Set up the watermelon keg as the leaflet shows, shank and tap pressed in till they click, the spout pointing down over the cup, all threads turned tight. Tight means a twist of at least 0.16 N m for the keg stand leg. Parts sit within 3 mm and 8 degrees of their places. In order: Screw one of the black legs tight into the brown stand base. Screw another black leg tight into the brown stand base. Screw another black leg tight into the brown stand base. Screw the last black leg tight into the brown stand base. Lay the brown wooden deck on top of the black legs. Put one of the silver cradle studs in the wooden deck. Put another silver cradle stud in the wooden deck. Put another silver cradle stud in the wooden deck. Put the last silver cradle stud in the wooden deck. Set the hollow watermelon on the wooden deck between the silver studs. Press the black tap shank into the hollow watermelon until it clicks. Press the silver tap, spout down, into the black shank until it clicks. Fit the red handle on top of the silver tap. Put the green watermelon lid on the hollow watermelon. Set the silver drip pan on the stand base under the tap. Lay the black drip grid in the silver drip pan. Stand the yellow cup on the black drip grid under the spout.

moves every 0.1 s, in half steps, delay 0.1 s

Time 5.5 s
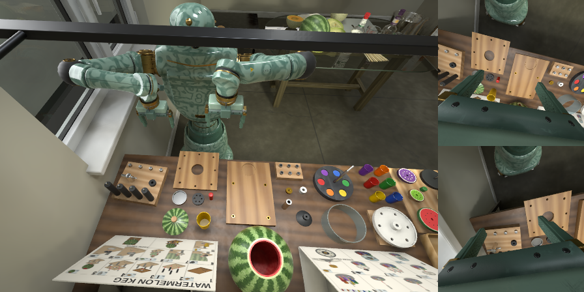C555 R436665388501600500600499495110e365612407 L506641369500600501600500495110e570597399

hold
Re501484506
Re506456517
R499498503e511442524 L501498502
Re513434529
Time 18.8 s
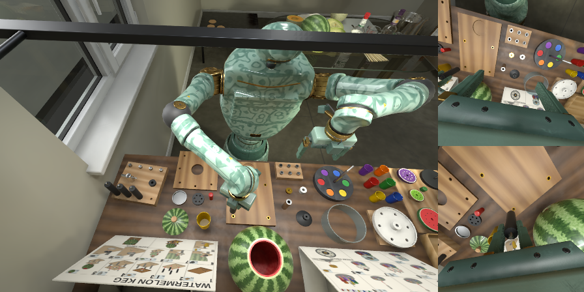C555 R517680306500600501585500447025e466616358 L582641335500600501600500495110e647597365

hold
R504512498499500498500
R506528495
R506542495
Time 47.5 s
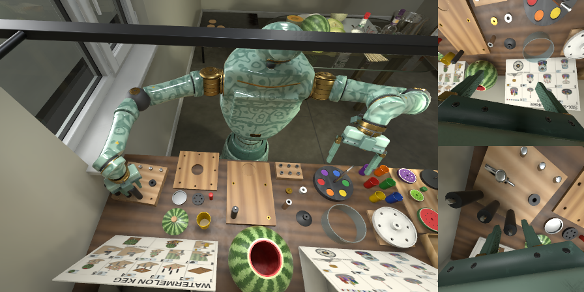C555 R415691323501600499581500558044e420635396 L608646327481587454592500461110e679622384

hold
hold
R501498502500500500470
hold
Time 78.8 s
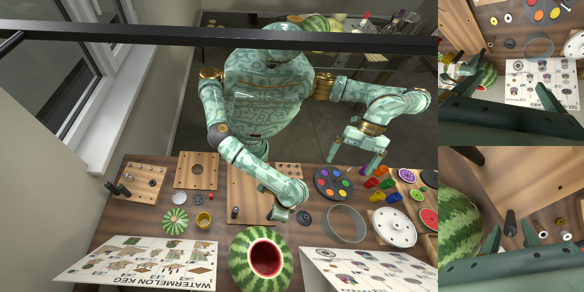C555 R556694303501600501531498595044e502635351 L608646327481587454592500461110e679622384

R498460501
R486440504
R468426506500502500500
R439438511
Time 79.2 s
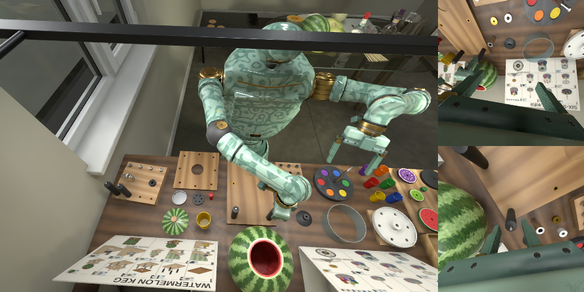C555 R554684303501600501531499595044e497627351 L608646327480587454592500461110e679622384

R412456514
R399466516500502500500
R399470516
R400470518503502501500
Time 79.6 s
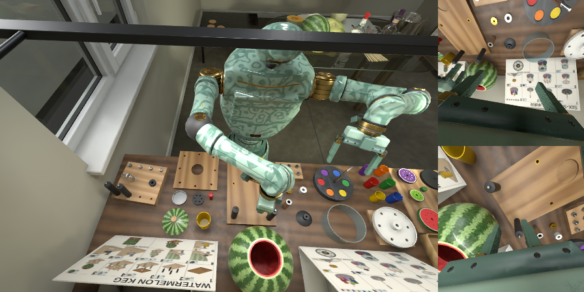C555 R535674306502600500532500595044e476622354 L608646327480587454592500461110e679622384

R400470518503502501500
R397472517
R397478517503502501500
R397484517502504499500
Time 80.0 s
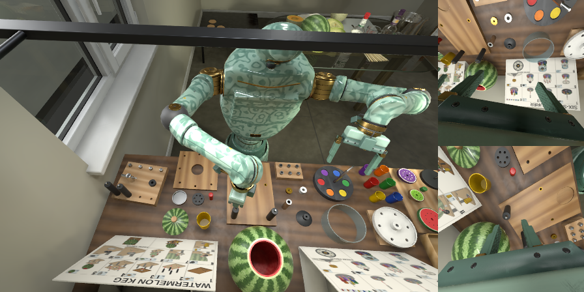C555 R513668309502600500533500594044e458618361 L608646327480587454592500461110e679622384

R396490517
R396494517501502502500
R396496517501502502500
R396496517
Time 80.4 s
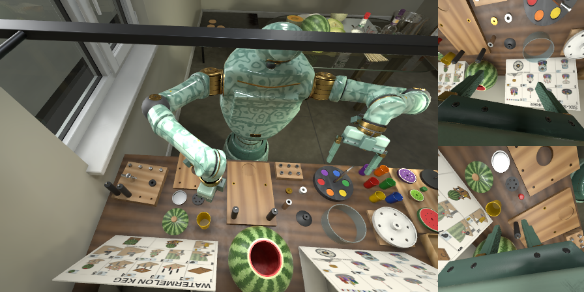C555 R490666312502600500535500594044e442618371 L608645327480587454592500461110e679622384

R396498517501502502500
R397498515
R397498515501502502500
R397500517500504500500
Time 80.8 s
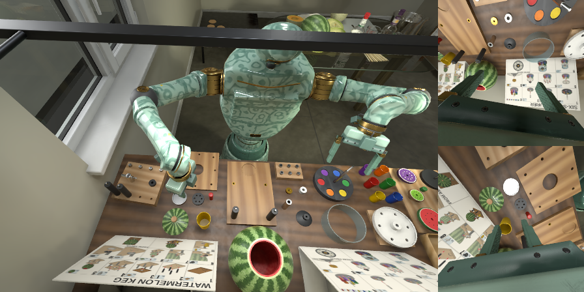C555 R467665315502600500536500593044e432619381 L608645327480587454592500461110e679622384

R397502517
R397508517501502502500
R399514516501502502500
R399520516
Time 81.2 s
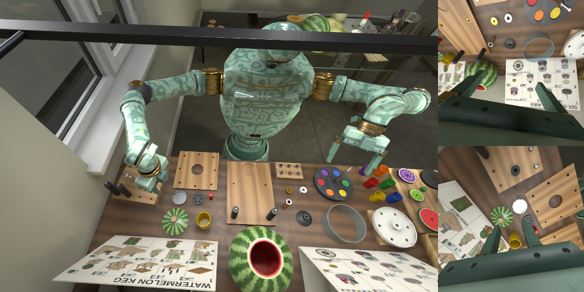C555 R446666318502600499538500593044e427620388 L608645327480587454592500461110e679622384

R399524516501502502500
R401526515
R401526515500502500500
R406524515498502501500
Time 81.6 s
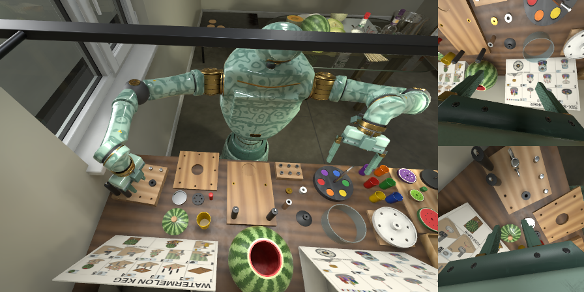C555 R421672321502600500539499592044e422624394 L608645327481587454592500461110e679622384

R410524515499502503500
R430518510
R454512506
R477504502
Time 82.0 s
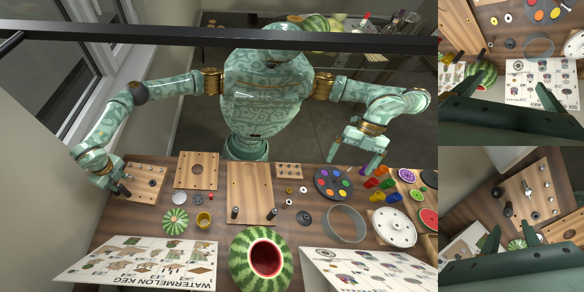C555 R404677324502600499540500592044e422627395 L608645327481587454592500461110e679622384

R494500501500502500500
hold
hold
hold
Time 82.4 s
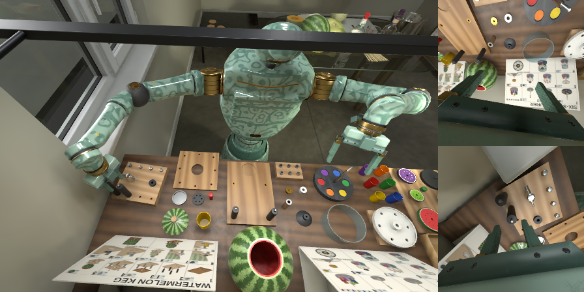C555 R402678324502600499541500591044e422627394 L608645327481587454592500461110e679622384

hold
hold
R501498502
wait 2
R499514503498500501500
R500530504
R500546504
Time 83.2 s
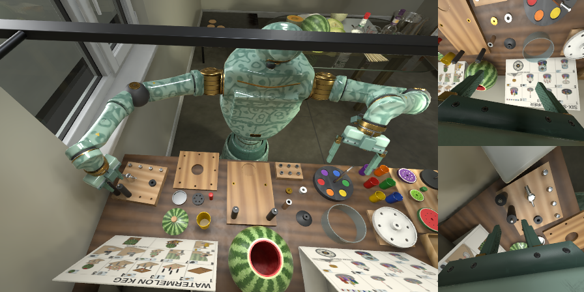C555 R402680325501600499541501591044e421628395 L608645327481587454592500461110e679622384

R499554503
R501546502
R501530502
R501514502
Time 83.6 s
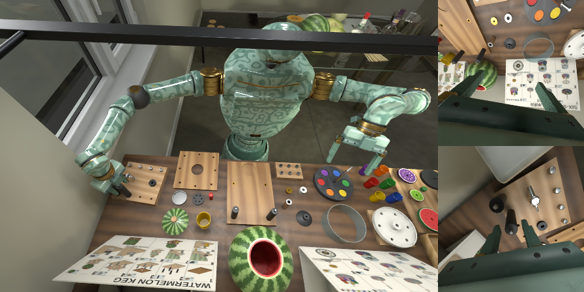C555 R402690325501600499541500591044e421632396 L608646327481587454592500461110e679622384

hold
hold
R500498500499500503470
hold
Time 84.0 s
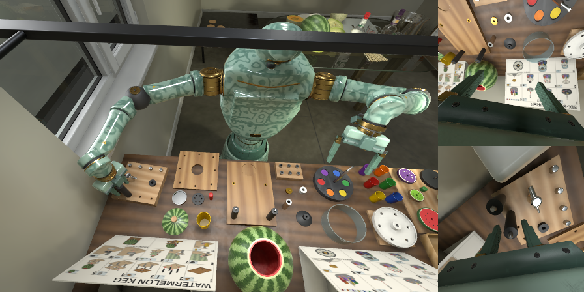C555 R402691325501600499541501591044e421632396 L608645327481587454592500461110e679622384

R500500500500500500500
hold
hold
hold
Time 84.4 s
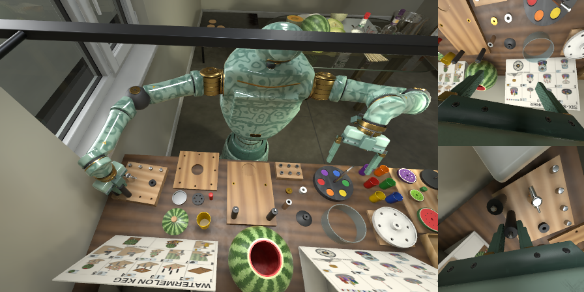C555 R402691325500600499541501591025e421632396 L608645327481587454592500461110e679622384

R501480502
R505460502500496500500
R529456504500476500500
R554462508502454499500
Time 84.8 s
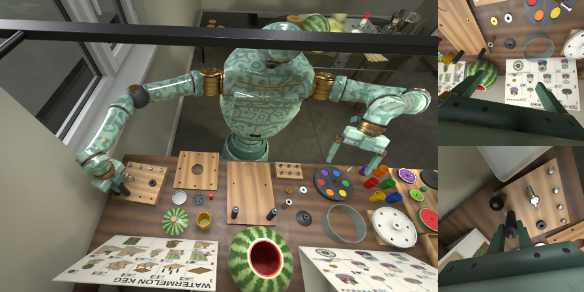C555 R403686325500600498538501593025e420631396 L608645327481587454592500461110e679622384

R568472508502442499500e495480513
R574482508502438499500
R577486509502436499500
R578486510502434499500
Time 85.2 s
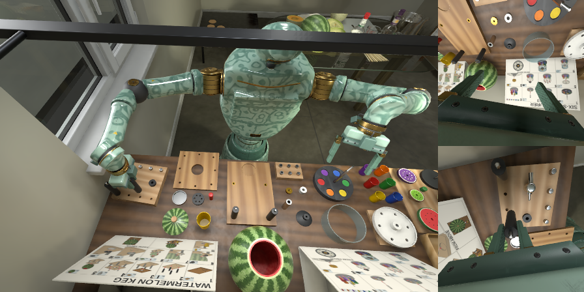C555 R420680327500600500488500599025e419627400 L608645327481587454592500461110e679622384

R577486509501434497500
R577486509501436497500
R577486509500436500500
R577488509500434500500
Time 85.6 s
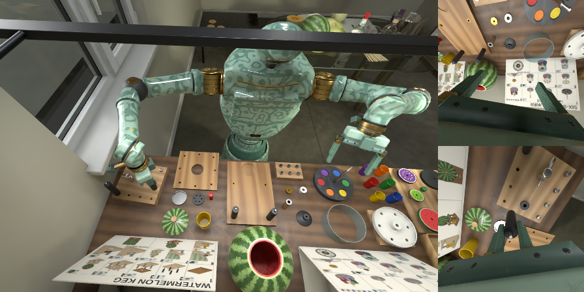C555 R437677329500600500441500581025e420625400 L608645327481587454592500461110e679622384

R579490508502434499500
R579492508502436499500
R577496509502436499500
R577500509500436500500e515482480
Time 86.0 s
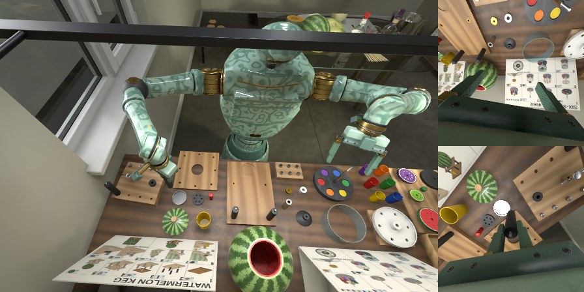C555 R452676330499600500412499548025e421624397 L608646327481587454592500461110e679622384

R577502509499436498500
R576502507501436497500
R576504507502436499500
R577504509500436500500
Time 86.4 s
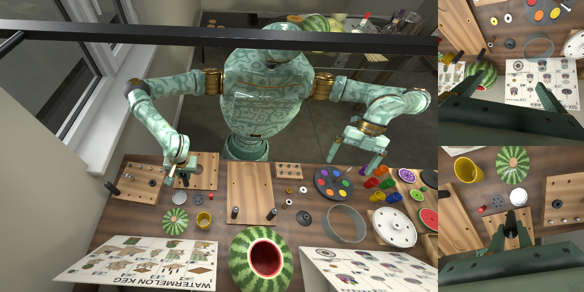C555 R472677332499600500400499493025e426620389 L608645327481587454592500461110e679622384

R575504509499436498500
R575504509499436498500
R577504509500436500500
R576504507502436499500
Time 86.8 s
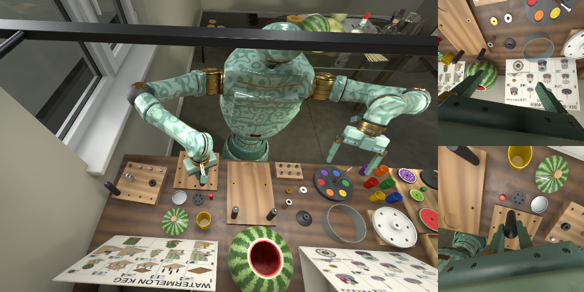C555 R489678334499600499416499446025e433618380 L608645327481587454592500461110e679622384

R576502507501436497500
R577502509499436498500
R577502509500436500500
R576500507500436500500
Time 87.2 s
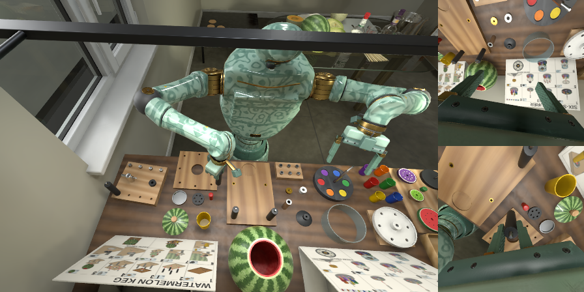C555 R504679336499600499447499415025e440616374 L608645327481587454592500461110e679622384

R576500507499436498500
R576498507501436497500
R576496507502436499500
R578496506500436500500
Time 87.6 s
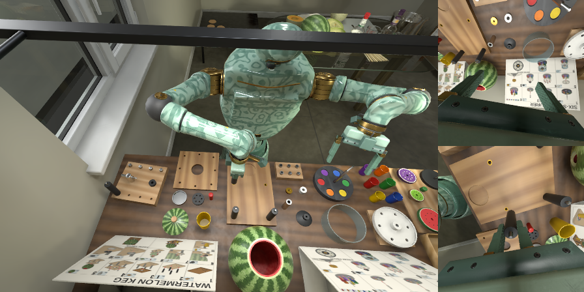C555 R523679337500600500501500400025e456614363 L608645327481587454592500461110e679622384

R577496509499436498500
R577496509499436498500
R576496507500436500500
R576496507502436499500
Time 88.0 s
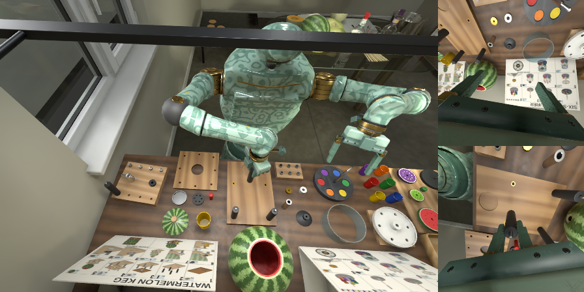C555 R541679339500600500549500413025e471612358 L608645327481587454592500461110e678622384

R574496508502438499500
R568498508500442500500
R552496507499456498500
R535496504499470498500
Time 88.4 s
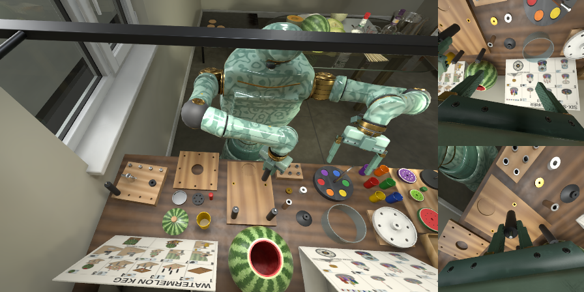C555 R555678341501600500581500441025e484611355 L608646327481587454592500461110e679622384

R516498501
R504498500500496500500
hold
hold
